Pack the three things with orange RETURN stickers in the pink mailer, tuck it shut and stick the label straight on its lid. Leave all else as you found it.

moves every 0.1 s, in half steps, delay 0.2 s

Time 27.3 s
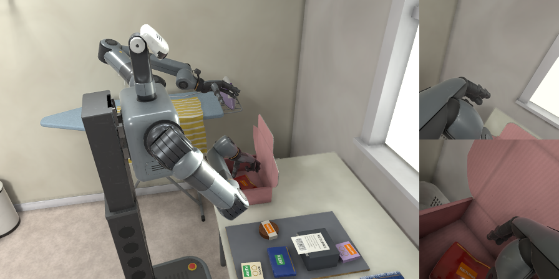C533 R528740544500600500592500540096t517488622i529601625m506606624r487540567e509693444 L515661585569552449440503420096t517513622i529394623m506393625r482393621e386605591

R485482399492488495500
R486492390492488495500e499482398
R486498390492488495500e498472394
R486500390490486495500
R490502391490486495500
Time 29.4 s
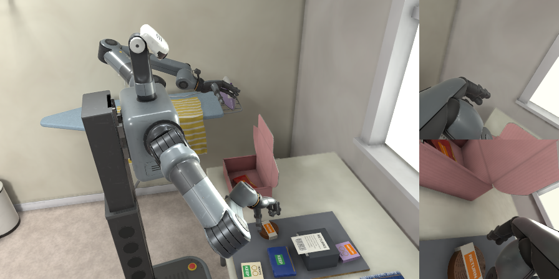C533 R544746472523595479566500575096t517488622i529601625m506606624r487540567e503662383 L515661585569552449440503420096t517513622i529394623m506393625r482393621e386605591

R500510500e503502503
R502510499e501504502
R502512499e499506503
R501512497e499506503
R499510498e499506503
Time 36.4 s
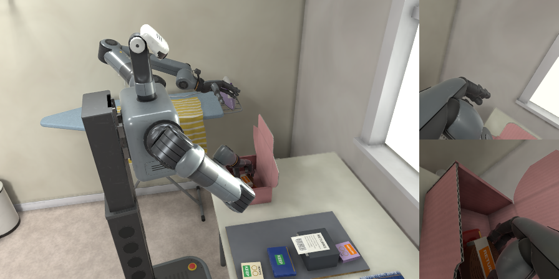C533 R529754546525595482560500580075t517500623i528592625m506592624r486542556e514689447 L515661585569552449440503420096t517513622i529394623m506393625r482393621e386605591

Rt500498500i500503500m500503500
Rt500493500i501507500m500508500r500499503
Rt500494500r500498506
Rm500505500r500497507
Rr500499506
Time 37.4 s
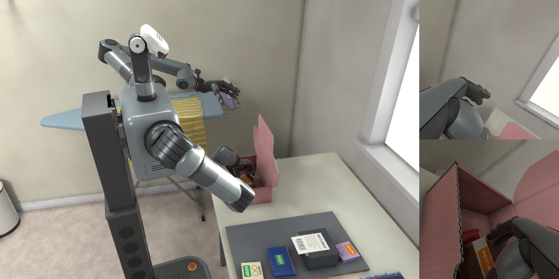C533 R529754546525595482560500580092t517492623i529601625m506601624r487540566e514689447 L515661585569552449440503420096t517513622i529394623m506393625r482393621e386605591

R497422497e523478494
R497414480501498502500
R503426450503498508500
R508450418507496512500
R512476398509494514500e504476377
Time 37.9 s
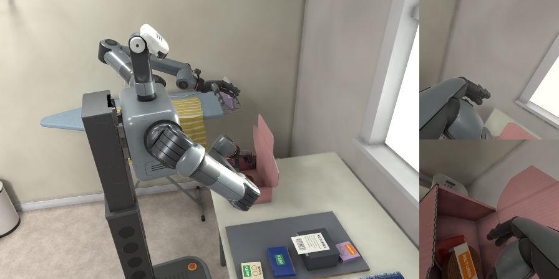C533 R529738544524595482559500580092t517492623i529601625m506601624r487540566e519685444 L515661585569552449440503420096t517513622i529394623m506393625r482393621e386605591

R515492390510494516500e494466368
R516496388510494516500e484456368
R515498390510494516500
R515498390510492516500
R515496390509492518500
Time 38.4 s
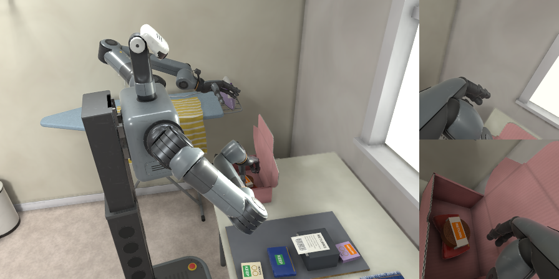C533 R532731518513599491555500583092t517492623i529601625m506601624r487540566e518677412 L515661584569552449440503420096t517513622i529394623m506393625r482393621e386605591

R517496389508494516500
R524498391507492514500
R537500397507488512500
R556498409505486509500
R576498423501484504500
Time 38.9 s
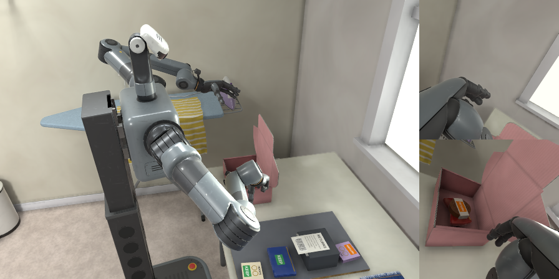C533 R536730489498600500549501587092t517492623i529601625m506601624r487540566e508655384 L515661584569552449440503420096t517513622i529394623m506393625r482393621e386605591

R589496435500482500500
R593496445499482496500e531444521
R592498449498482494500
R593498451496480495500
R593498451496478495500
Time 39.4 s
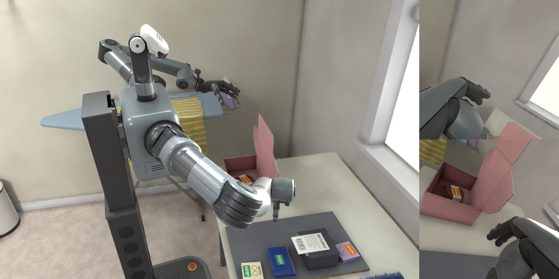C533 R556730469495600502535500594092t517492623i529601625m506601624r487540566e510634382 L515661585569552450440503420096t517513622i529394623m506393625r482393621e386605591

R593496451499478492500
R591498452500476487500
R589498453498474484500
R587498453498474477500
R581500453499474473500e522524524
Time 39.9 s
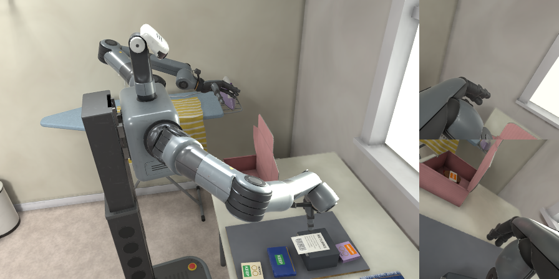C533 R582729455503600500516499599092t517492623i529601625m506601624r487540566e517637387 L515661585569552450440503420096t517513622i529394623m506393625r482393621e386605591

R573506456498476471500
R571518461499478473500
R558540466498480477500
R534564481499488485500
R512576491
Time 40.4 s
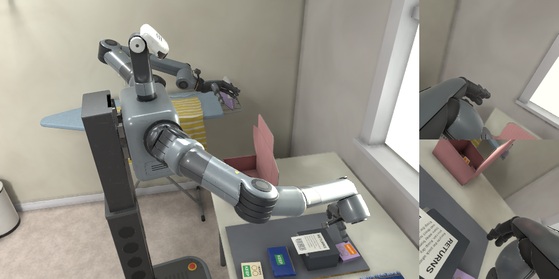C533 R604731444525597503492499600092t517492623i529601625m506601624r487540566e522645394 L515661585569552449440503420096t517513622i529394623m506393625r482393621e386605591

R503566497
R500542500
R498518501
R500504500
hold
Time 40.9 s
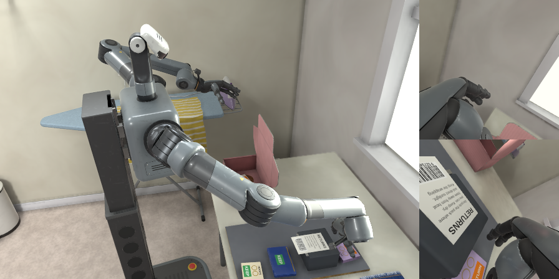C533 R608746441530595505486500599092t517492623i529601625m506601624r487540566e525657403 L515661585569552450440503420096t517513622i529394623m506393625r482393621e386605591

R500500500
R500502500
R504506499500498500500
R506508498500496500500
R506508500500496500500
R506510500500496500500
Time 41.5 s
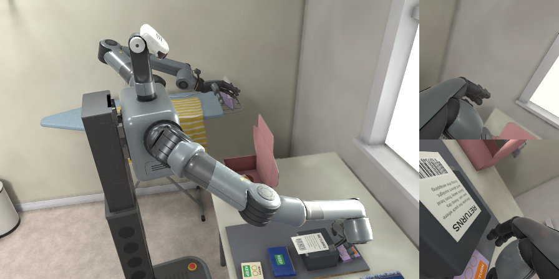C533 R609748441530595505485500599092t517492623i529601625m506601624r487540566e525658404 L515661585569552449440503420096t517513622i529394623m506393625r482393621e386605591

R506510500
R503510501500498500500
R501510502
R500512500
R500512500
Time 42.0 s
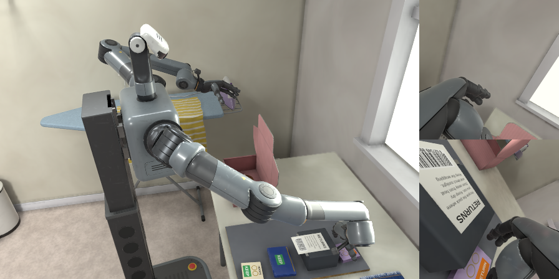C533 R610751441530595506483500598092t517492623i529601625m506601624r487540566e527661409 L515661585569552449440503420096t517513622i529394623m506393625r482393621e386605591

R500512500500498500500
R502510499
R502510499
R500512500
R498512501
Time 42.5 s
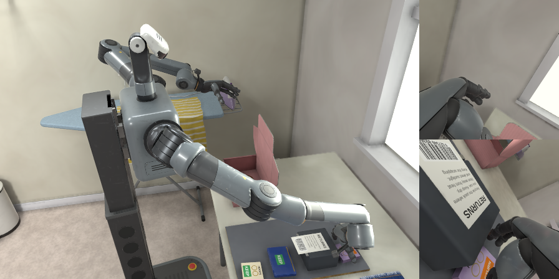C533 R610754441530595506482500598092t517492623i529601625m506601624r487540566e528663413 L515661585569552449440503420096t517513622i529394623m506393625r482393621e386605591

R500512500
R501510497
R500508500
hold
hold
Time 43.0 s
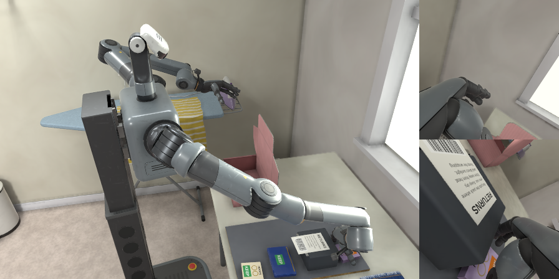C533 R610757441530595506482500598092t517492623i529601625m506601624r487540566e529665417 L515661585569552449440503420096t517513622i529394623m506393625r482393621e386605591

hold
Rt500505500i500496500m500496500
Rt500511500i499491500m500490500
Rt500513500i499488500m500488500
Rt500512500i499489500m500488500
Rt500502500i500499500m500499500
Rt500507500i500498500m500497500r500500499
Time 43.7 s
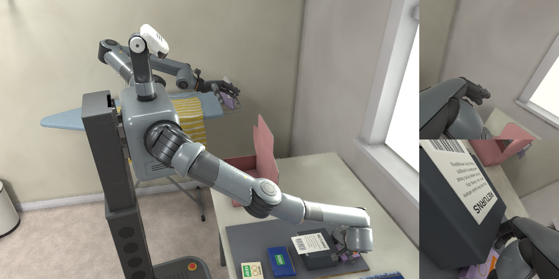C533 R610757441530595506482500598074t517502624i528592625m506593624r487540566e529665418 L515661585569552449440503420096t517513622i529394623m506393625r482393621e386605591

Rt500512500i500496500m500496500r500500497
Rt500515500i500493500m500493500
Rr500500497
Rt501514499i499492500m500493499r500500497
Rr500500497
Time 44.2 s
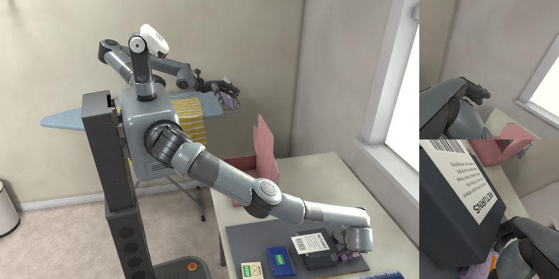C533 R610757441530595506482500598064t517508624i527589625m506588625r487540564e529665418 L515661585569552449440503420096t517513622i529394623m506393625r482393621e386605591

Rr500500497
Rm500495500r500500497
hold
Rr500501498
hold
R503496501
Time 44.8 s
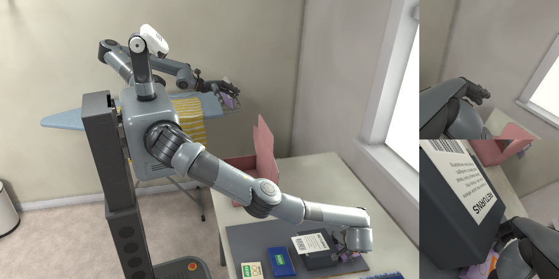C533 R610757441530595506482500598063t517508623i527589625m506586624r487540559e529665417 L515661585569552449440503420096t517513622i529394623m506393625r482393621e386605591

R503478501i499492500r500501499
R502456499e492468450
R499436498e490454438
R497422499e489450440
R498412501500500500500e487448447
R498414501e489450457
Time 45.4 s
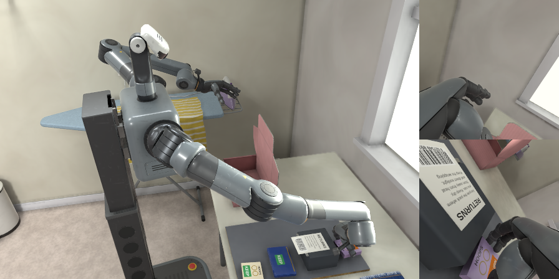C533 R611749441530595505482500598063t517508623i527589625m506586624r487542557e528659409 L515661585569552449440503420096t517513622i529394623m506393625r482393621e386605591

R498432501
R500456500
R500480500
R500494500
hold
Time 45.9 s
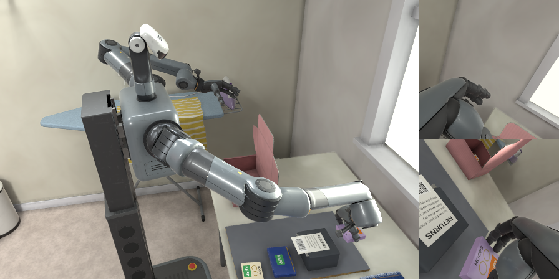C533 R610730441531595505482500598063t517508623i527589625m506586624r487542557e525648398 L515661585569552449440503420096t517513622i529394623m506393625r482393621e386606592

hold
B498500500
B488500497
B473500493
Rt502513499i499491500r500501499 B459500489
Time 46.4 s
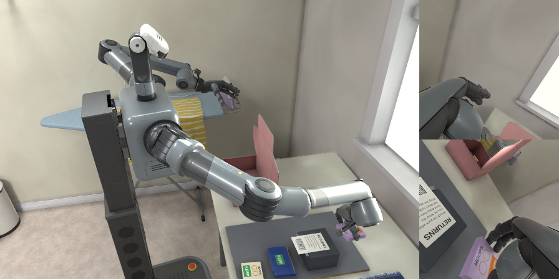C533 R610729441530595505482500598063t517508623i527589625m506586624r487542557e525648398 L515661585569552449440502420096t517513622i529394623m506393625r482393621e386606591

B451501487
B449501486
B453501488
B465500493
B482500497
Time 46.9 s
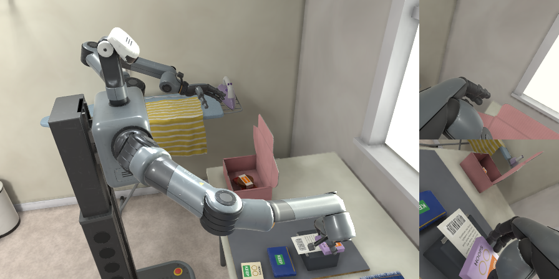C533 R584728426531595504486500599063t517508623i527589625m506586625r486543556e501648388 L495660574567552447436503423096t517513622i529394623m506393625r482393621e370606587

hold
hold
hold
hold
hold
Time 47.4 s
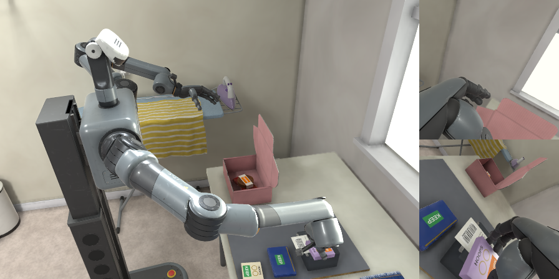C533 R578729423530595504487500599063t517508623i527589625m506586625r486543556e490648385 L491661572566552446436502424096t517513622i529394623m506393625r482393621e362606585

hold
hold
hold
hold
R497498503
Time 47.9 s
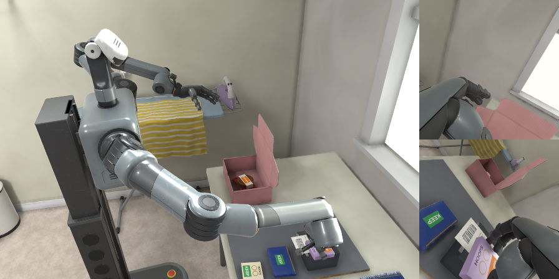C533 R578729423531595504487500599063t517508623i527589625m506586625r486543556e490648385 L490661572566552446436503424096t517513622i529394623m506393625r482393621e362606585

R487498517501504502500
R475500537499508504500
R460500559500514506500
R447500577501518508500
R440500586502520510500e493470486
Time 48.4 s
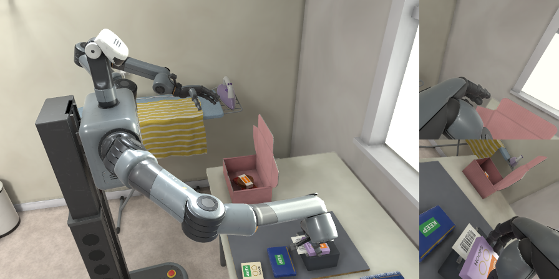C533 R574729429529596502492500600063t517508623i527589625m506586625r486543556e489647383 L490661572566552446436503424096t517513622i529394623m506393625r482393621e362606585

R439498588503520509500e502468495
R439500588502520510500e504472501
R440502588502520510500
R441500590502522510500
R439500590502522512500
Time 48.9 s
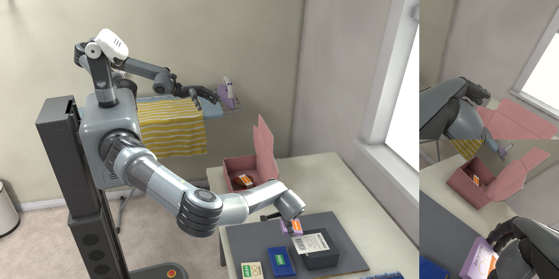C533 R558729452520598498510500599063t517508623i527589625m506586625r486543556e488639380 L490661572566552446436503424096t517513622i529394623m506393625r482393621e362606585

R438500593503520509500
R442502591503520508500
R450500595501520504500
R459500598500520500500
R467500602497518497500e519564553
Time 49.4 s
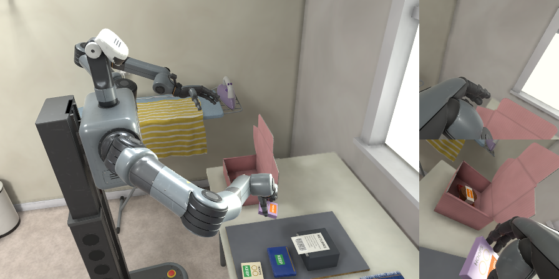C533 R542730476512599497529500596063t517508623i527589625m506586625r486543556e490643383 L490661572566552446436503424096t517513622i529394623m506393625r482393621e362606585

R474500605495518493500e525560568
R480498609496516489500
R482500609495514487500
R482500609493514488500
R481500607493514488500
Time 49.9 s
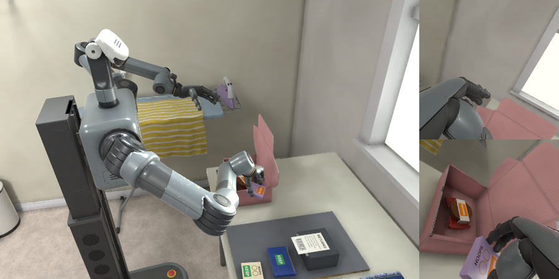C533 R534730505516598491544501590063t517508623i527589625m506586625r486543556e495660399 L490661572566552446436503424096t517513622i529394623m506393625r482393621e362605585

R482500609493514488500e508526616
R482502609493514488500e501516621
R483508606493514488500e491514622
R484518597496512489500e480514616
R492544565497508492500t500513500e473518584
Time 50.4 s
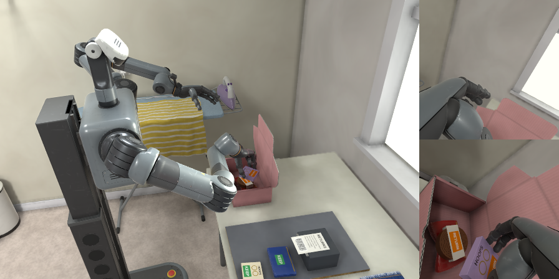C533 R530730534525595482556501583063t517508623i527589625m506586625r486543556e498670430 L490661572566552446436503423096t517513622i529394623m506393625r482393621e362606585

R500568530499504496500e473520548
R505570507
R506554498
R503540497
R501530497
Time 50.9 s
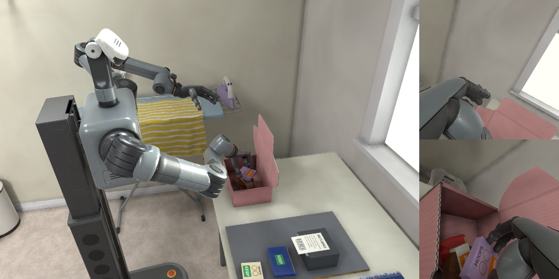C533 R529743546529593478561500580063t516508624i527589625m506586625r486543556e492674450 L490661572566552446436503423096t517513622i529394623m506393625r482393621e362606585

R499516498
hold
hold
hold
Rt501510499i500494500m500497499 L500502506e510480498
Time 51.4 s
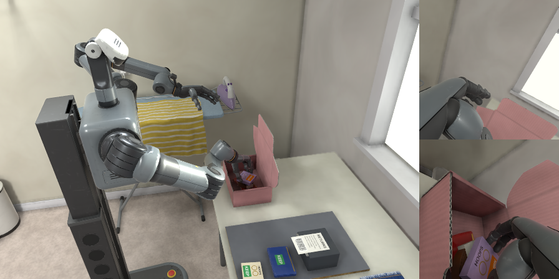C533 R529748546529593478560500580063t516508624i527589625m506586625r486543556e490677451 L490661572566552446436503424096t517513622i529394623m506393625r482393621e362606585

Rt500503500i500498500m500499500 L501504515e520464497
Rt500499500i500501500m500501500 L502506516e525462497
R502498499t500499500i500501500m500501500 L504504516e523466498
R500480500t500498500i500502500m500502500 L502504516e521474499
R497458499t500496500i500503500m500504500r500500501 L502504516e516482498
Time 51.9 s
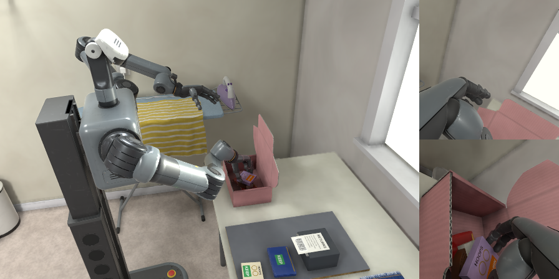C533 R529748546529593479560500580064t516507624i527590625m506586624r486543556e490677450 L491662574566552446435503424096t517513622i529394623m506393625r482393621e365600585

R495432498500502500500t500490500i501508500m500510500r500499505 L502504518
R488414496501504502500t500490500r500497506e524474483 L502506516
R477408489505514502500i500504500m500507500r500498507e520478478 L502504516
R466410483510524505500t501497500r500499505e513492476 L502504518
R460416478513530506500r500500504e505502479 L502504516
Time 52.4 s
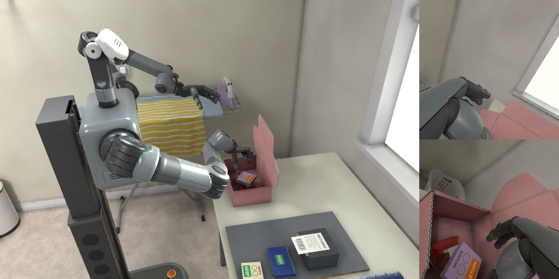C533 R527732545528594479562499578083t516497624i528597625m506596624r487541561e494673447 L491663579566552446435503424096t517513622i529394623m506393625r482393621e369595585

R461420476513532506500e501504485 L502504516
R471420479515534505500e498502494 L502504516
R481420483515534507500r500500501e499500503 L502504518
R493420492514532508500 L502506518
R506420498514532508500 L502506516
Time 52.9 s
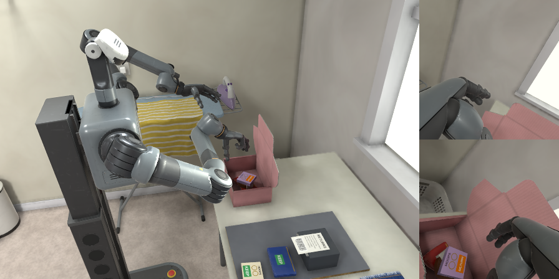C533 R518709540518597486582493557085t517496624i528597625m506598625r487540566e495672442 L492664583566552446435503424096t517513622i529394623m506393625r482393621e372593586

R522418503513534506500 L502504518
R532418507513534506500e514464531 L502504518
R538420510515532505500e522448526 L503504514
R538426512513528506500e523442522 L502504512
R531442508510522505500e519448517 L501502508
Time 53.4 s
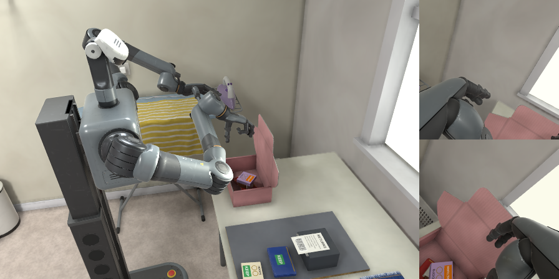C533 R523687540509599495596493529085t517496624i528597625m506598625r487540567e496668448 L492666588566552446435503424096t517513622i529394623m506393625r482393621e375593587

R521460505507514502500e512466510
R511480502504508501500
L499498498
hold
hold
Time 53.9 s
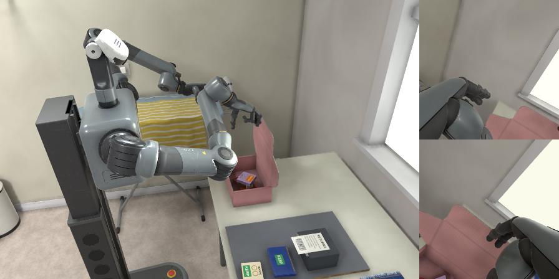C533 R529676542505600501599495513085t517496624i528597625m506598625r487540567e500658452 L493666590566552446435503424096t517513622i529394623m506393625r482393621e376593587

hold
Rt517508502i501508498m500504500r500500501
Rt546535496i503524490m500514499r500499516
Rt558563479i504535482m500535492r499526547
Rt540582459i504533478m500545482r494577546
Rt501578454i502521483m500539479r492598518
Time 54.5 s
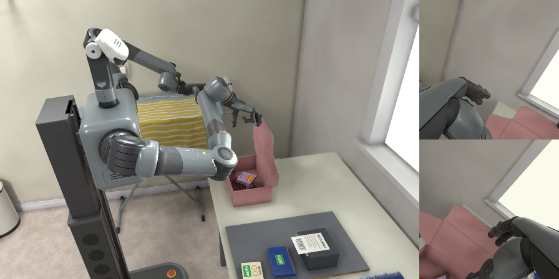C533 R529676542505600501599494513081t547512625i530612620m506606624r487539575e500658452 L493666590566552446435503424096t517513622i529394623m506393625r482393621e376593587

Rm500518488r493577489
Rt482524486i501506493m500507493
Rm500504496r499510492
Rt494504498r499506494
Rr499505495 Lt517491502i501493497m500497500
